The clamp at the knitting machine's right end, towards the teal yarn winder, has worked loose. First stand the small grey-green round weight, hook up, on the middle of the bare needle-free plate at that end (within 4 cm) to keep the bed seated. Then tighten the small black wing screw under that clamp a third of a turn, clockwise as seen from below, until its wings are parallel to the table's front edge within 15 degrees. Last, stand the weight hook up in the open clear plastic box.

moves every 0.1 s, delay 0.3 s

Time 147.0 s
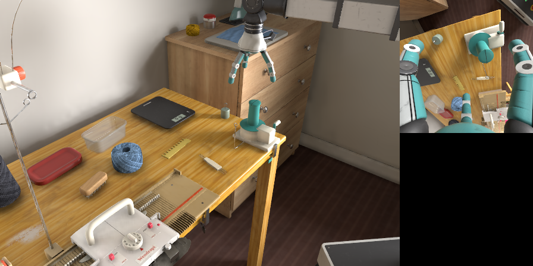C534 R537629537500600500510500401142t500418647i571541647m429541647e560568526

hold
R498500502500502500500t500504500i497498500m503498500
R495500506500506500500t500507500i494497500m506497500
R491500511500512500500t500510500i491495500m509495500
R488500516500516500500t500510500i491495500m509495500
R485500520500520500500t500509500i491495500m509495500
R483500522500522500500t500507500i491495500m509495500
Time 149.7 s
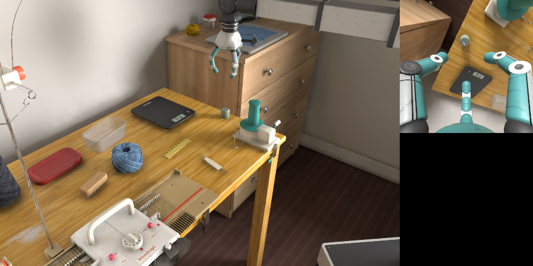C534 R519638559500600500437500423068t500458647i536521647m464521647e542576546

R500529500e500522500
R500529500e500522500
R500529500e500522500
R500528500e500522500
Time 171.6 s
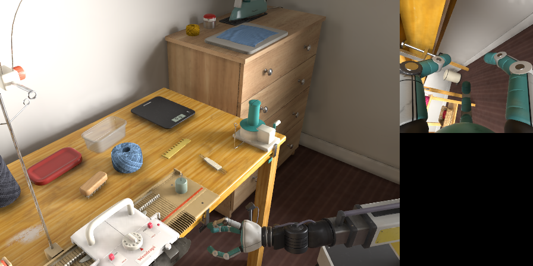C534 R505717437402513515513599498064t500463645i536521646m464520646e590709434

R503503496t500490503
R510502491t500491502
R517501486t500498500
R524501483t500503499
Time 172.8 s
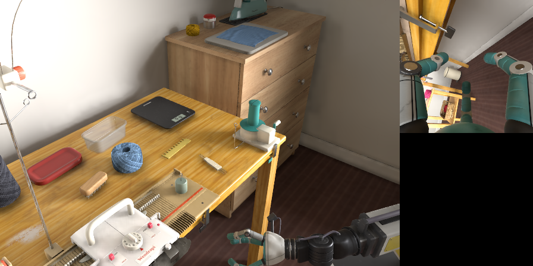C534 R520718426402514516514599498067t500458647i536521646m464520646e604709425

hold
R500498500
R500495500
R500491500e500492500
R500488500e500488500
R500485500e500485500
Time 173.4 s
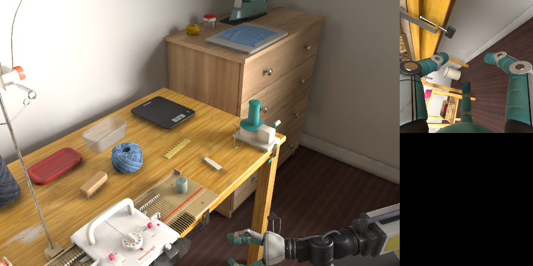C534 R520717426402514516514599498067t500458647i536521646m464520646e604708426

R500481500e500482500
R500478500e500479500
R500475500e500478500
R500473500e500478500
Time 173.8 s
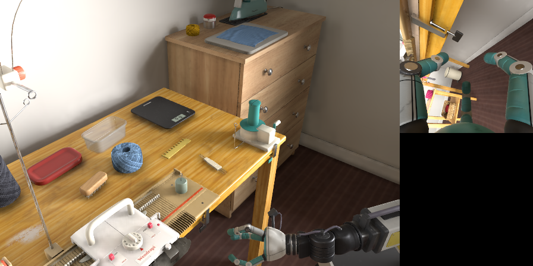C534 R520711426402514516514599498067t500458647i536521646m464520646e604702426

R500471500e500478500
R500473500e500478500
R500474500e500478500
R500474500e500478500
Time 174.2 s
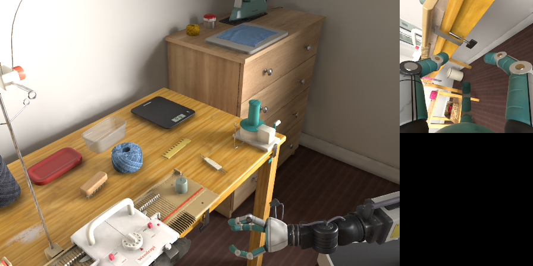C534 R520700426402513516513599498067t500458647i536521646m464520646e604692426

R500474500e500478500
R500475500e500478500
R500475500e500478500
R500475500e500478500
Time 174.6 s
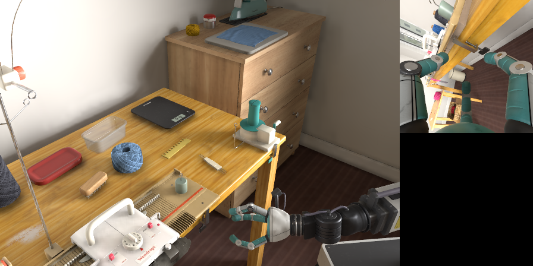C534 R520691426402512516512599498067t500458647i536521646m464520646e604685426

R500475500e500478500
R500475500e500478500
R500474500e500478500
R500474500e500478500
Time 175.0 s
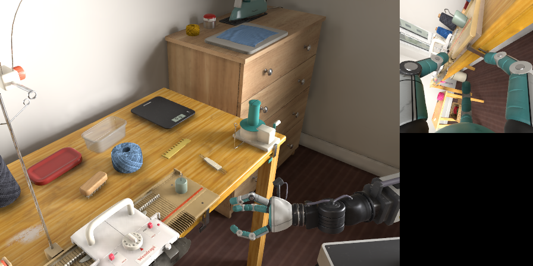C534 R520680426402513516513599498067t500458647i536521646m464520646e604672425

R500474500e500478500
R500475501e500478500
R500475501e500478500
R500475500e500478500
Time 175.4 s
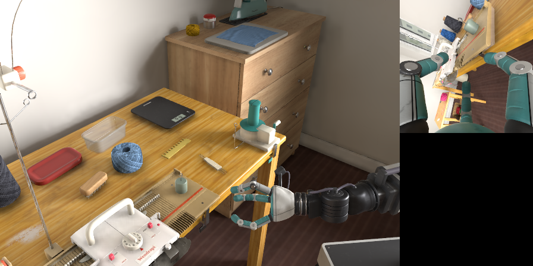C534 R520670426402512516512599498067t500458647i536521646m464520646e604662425

R500474500e500478499
R500474500e500478500
R500475500e500478500
R500475500e500478500
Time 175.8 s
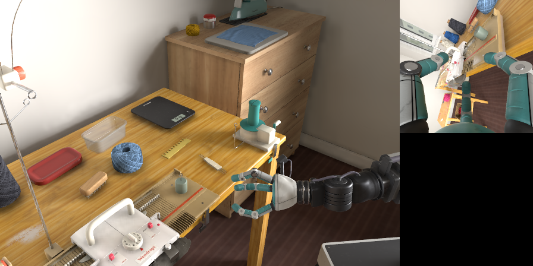C534 R520660426402512516512599498067t500458647i536521646m464520646e604652426

R500475500e500478500
R500474500e500478500
R500474500e500478500
R500474500e500478500
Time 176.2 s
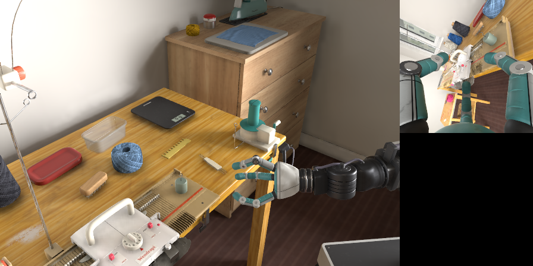C534 R520650426402513516512599498067t500458647i536521646m464520646e604642426

R500475500e500478500
R500475500e500478500
R500475500e500478500
R500475500e500478500
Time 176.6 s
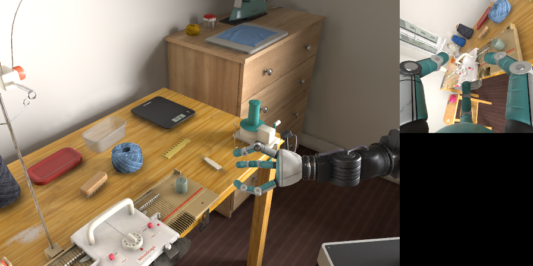C534 R520641426402512516512599498067t500458647i536521646m464520646e604635426

R500475500e500478500
R500476500e500478500
R500479500e499478500
R500483500e499480500
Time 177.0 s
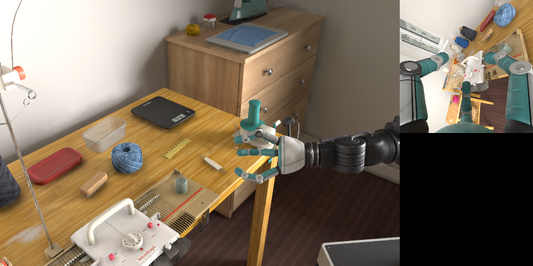C534 R520630426402513516513599498067t500458647i536521646m464520646e604622426

R500487500e499486500
R500491500e500491500
R500495500
hold
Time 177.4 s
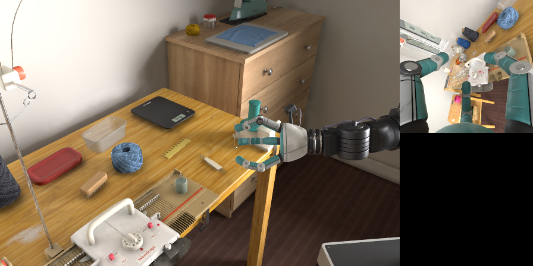C534 R520623426402514516514599498067t500458647i536521646m464520646e604615425

hold
hold
R497503503495502499500t500503500i498499501m502499501
R493506507489503498500t500505500i496498501m504498501
R489510510484505498500t500505500i496498500m504498500
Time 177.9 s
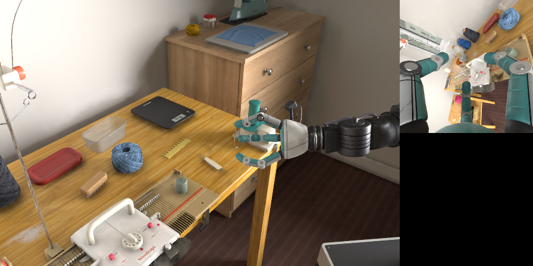C534 R520621426402514516514599498067t500458647i536521646m464520646e604613425

R487514513479507497500t500505500i496497500m504498500
R484518514475508497500t500506499i492495498m508496498
R483518515472509497500t500501500i499499500m501499500
R484519514471510497500i499500500
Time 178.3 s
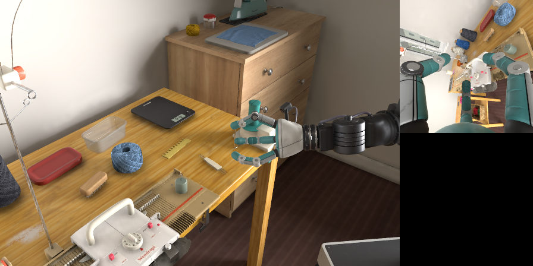C534 R517624429403519518516597483060t500462647i533520647m467519647e601612426

R484519513471510496500m498501501
R484519512472510496500
R484518511472511497500
R485517510471511497500i501500500
